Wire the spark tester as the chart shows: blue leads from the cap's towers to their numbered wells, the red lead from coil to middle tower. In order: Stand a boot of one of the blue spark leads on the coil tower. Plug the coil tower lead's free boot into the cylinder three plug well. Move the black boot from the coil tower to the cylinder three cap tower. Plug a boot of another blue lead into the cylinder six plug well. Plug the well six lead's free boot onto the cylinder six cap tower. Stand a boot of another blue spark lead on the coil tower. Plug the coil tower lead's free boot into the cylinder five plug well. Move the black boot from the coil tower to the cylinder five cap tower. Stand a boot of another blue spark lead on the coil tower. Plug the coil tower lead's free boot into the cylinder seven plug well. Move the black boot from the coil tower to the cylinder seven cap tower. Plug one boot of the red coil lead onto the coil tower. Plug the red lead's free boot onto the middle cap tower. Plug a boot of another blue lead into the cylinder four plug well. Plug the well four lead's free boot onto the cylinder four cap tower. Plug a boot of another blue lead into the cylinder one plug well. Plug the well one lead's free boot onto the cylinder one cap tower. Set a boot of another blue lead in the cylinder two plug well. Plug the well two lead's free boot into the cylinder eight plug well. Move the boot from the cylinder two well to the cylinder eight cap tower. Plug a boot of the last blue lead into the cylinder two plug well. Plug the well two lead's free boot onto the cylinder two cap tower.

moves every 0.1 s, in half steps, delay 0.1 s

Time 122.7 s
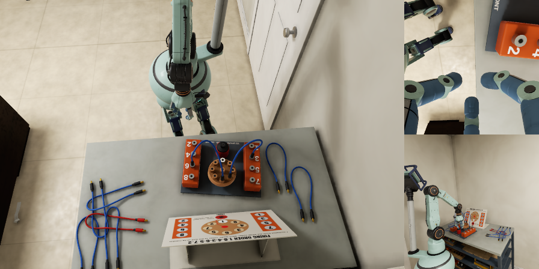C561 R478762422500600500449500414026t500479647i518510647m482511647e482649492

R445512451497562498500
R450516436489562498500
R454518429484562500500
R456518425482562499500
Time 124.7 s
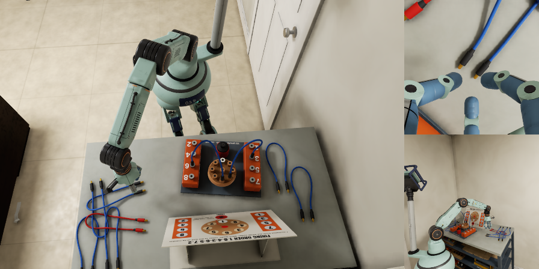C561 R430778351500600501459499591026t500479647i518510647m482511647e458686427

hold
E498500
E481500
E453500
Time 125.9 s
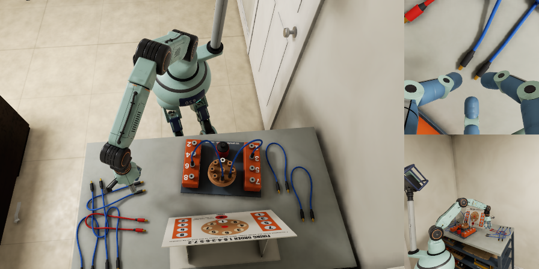C561 R430778351500600500459500591026t500479647i518510647m482511647e458685427

hold
hold
R500528498500506500500
R500554498500512500500
R500564498500512500500
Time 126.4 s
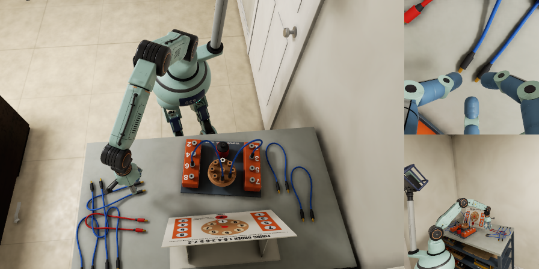C561 R430782351500600500462500593026t500479647i518510647m482511647e458686426

R500564498500512500500
R500562500
R500560500
R500548500
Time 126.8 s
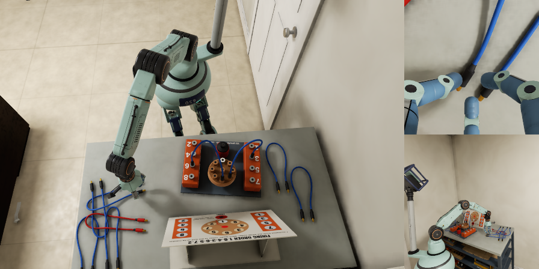C561 R430796350500600500469500595026t500479647i518510647m482511647e457692422

R500530500
R500520502
R500514502
R500508500
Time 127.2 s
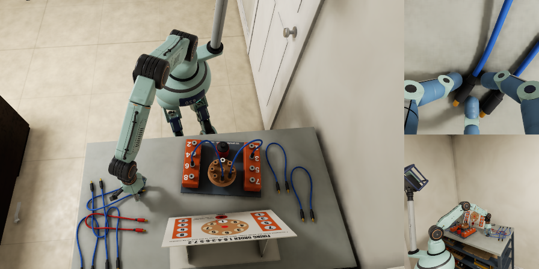C561 R430802350500600500469500595026t500479647i518511647m482511647e456696420

Ri501500500
Rt500499500
hold
Rt500505500i496498500m504498500
hold
Ri496498500m504498500
Ri496497500m504497500
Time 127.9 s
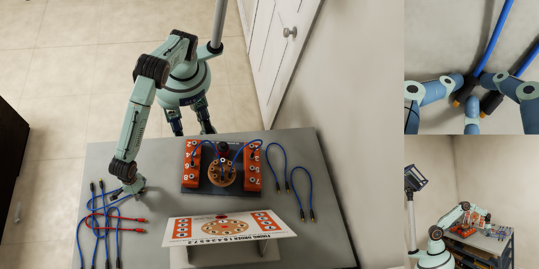C561 R430802350500600499469501595022t500481647i516510646m484510646e456696420

Rt500500499i496497500m499500500
Ri496497500m499500500
Ri496497500
Rt500515493i484491490m518490490
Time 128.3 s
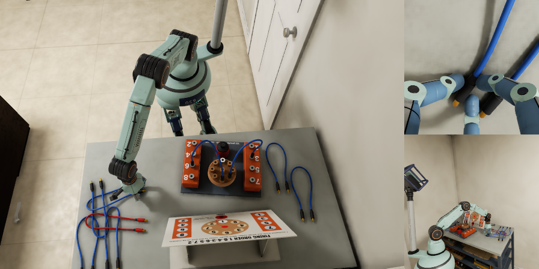C561 R430803350500600500469500595018t500481646i512507646m484509646e456696420

Rt500529483i469482473m534481473
Rt500537473i461477456m540477459
R502502500i464477459m532478465
R500488502500498500500t500534475
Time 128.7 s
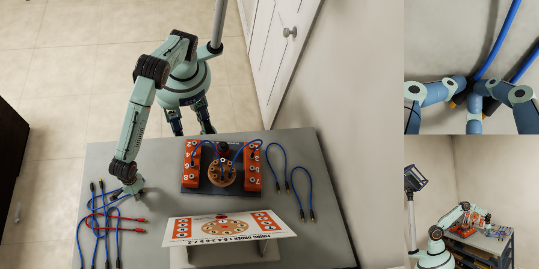C561 R430803350500600500469500595006t500485645i506507644m496507642e456696420

R496472500500494502500m530478466
R492450499500488502500t500530480i469479467m527480472
R490436499500482504500t500525485i474481475m521483480
R486422499497474506500i474481476
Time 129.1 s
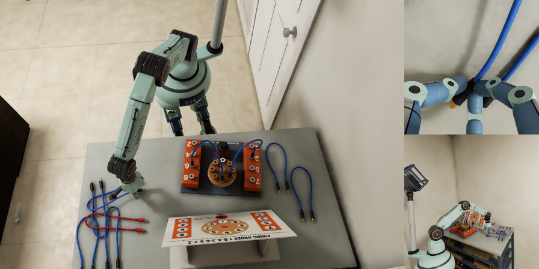C561 R429797350499600499464500593006t500485644i506507644m496507642e456693422

R484414500497466506500
R482412500497458508500
R482418498497452510500
R482430498499448512500
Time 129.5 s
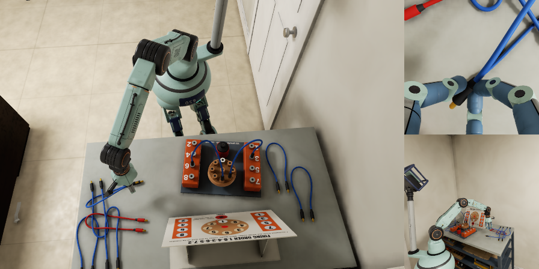C561 R425779350495600496442500581006t500485645i506507644m496507642e458685428

R482436498499444514500t500527483i472480473m523482478
R484444498500442516500t500530480i469479467m526480473
R486444499500440516500t500533477i466477462m529479468
R486446499502440516500t500534475i465476459m531478465
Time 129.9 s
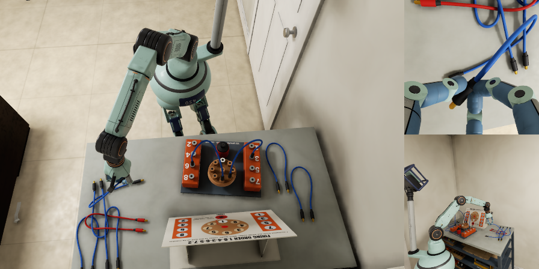C561 R421765350487599492414493551006t500485645i506507644m496507642e459679433

R484448500504440519500
R484448498504440519500
R486446499504442519500
R486446501506442521500
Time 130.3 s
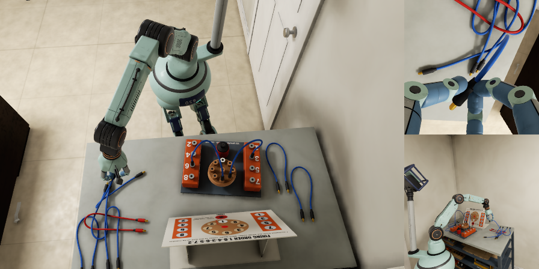C561 R418753349480597486402480507006t500486644i506507644m496508642e461674437

R484448500508442521500
R484448498510442521500
R484446498510442523500
R486448499512444523500
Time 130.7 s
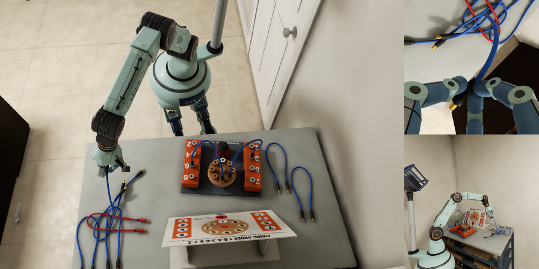C561 R414741349472594481413467464006t500486644i506507644m496508642e462670441

R486448501512444523500
R486448499514444525500
R484448498516446526500
R484448498516446526500
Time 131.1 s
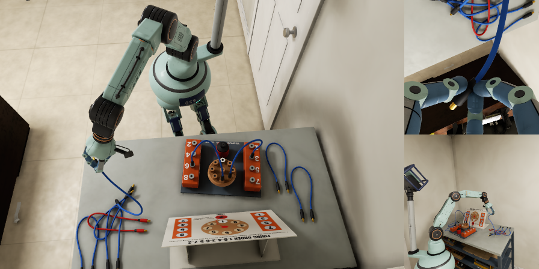C561 R411729349464590475443458429006t500486644i506507644m496508642e464667445

R484448500515448528500
R486452501517450528500
R488454499516454526500
R488462499514464521500
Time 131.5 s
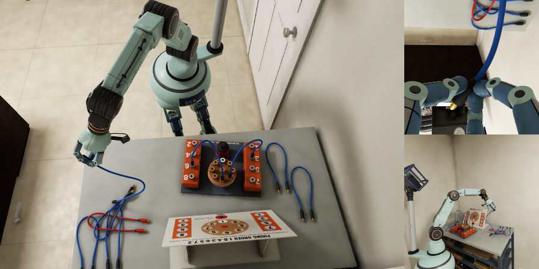C561 R407718349457586471484461409006t500486644i506507644m496508642e465665448

R492472499511474515500
R496486500505486509500
Rt500529480i469478467m526479473
R500500500500500500500t500524485i474481475m521482480
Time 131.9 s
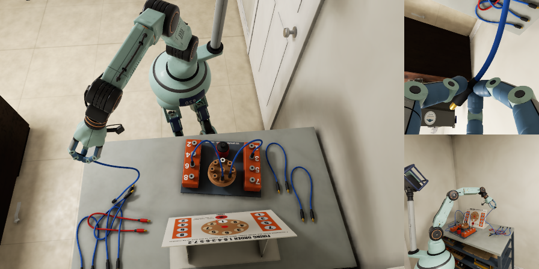C561 R405712348454583468508468406006t500486644i506507644m496508642e465664449

hold
hold
hold
R504482504502498500500
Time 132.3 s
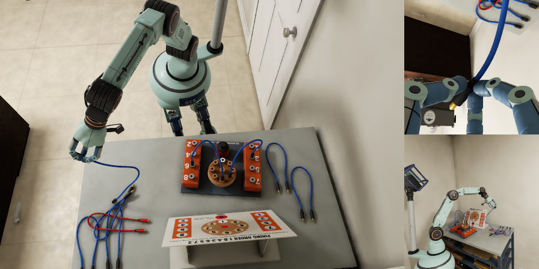C561 R405712348454583468508468406006t500486644i506507644m496507642e465664449

R507464511502496500500
R512464521506494503500
R517474530512490503500
R526480541522486500500
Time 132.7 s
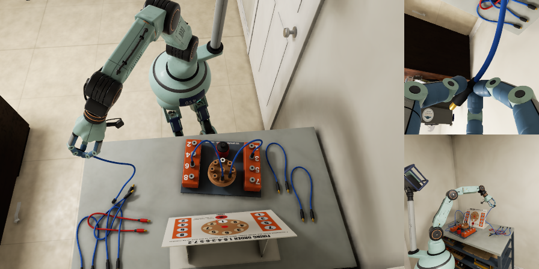C561 R407706351454583469511470405006t500486644i506507644m496507642e466662451

R531482551530482499500
R538486562536478500500t500526484i472480473m523482478
R545490573540474498500t500529480i469478467m526480473
R554498586542468498500t500532477i466477462m529478468
